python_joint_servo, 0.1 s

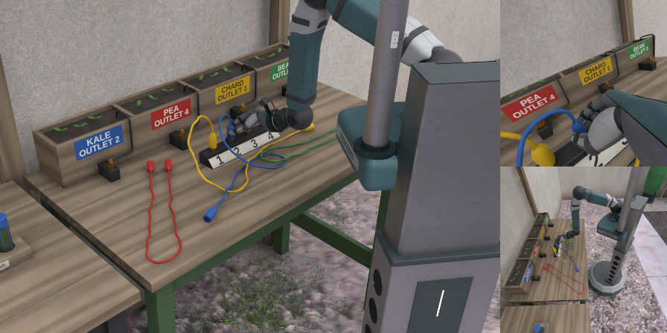R joints -43 61 118 -61 74, 453 411 922, 7 85 -52, 99 -14 -9, 16, tips 16 31 123, 22 62 126, 4 63 126. Torso joints 767. Base. Camera -1103 591 1783, 84 -13 -53, -14 -99 1
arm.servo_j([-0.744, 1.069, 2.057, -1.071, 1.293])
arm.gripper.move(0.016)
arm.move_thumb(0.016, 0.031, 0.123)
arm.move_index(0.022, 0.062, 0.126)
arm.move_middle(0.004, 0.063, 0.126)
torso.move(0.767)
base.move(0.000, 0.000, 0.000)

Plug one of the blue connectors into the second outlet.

arm.servo_j([-0.743, 1.070, 2.054, -1.068, 1.295])
arm.gripper.move(0.020)
arm.move_thumb(0.016, 0.028, 0.123)
arm.move_index(0.023, 0.065, 0.126)
arm.move_middle(0.003, 0.066, 0.126)
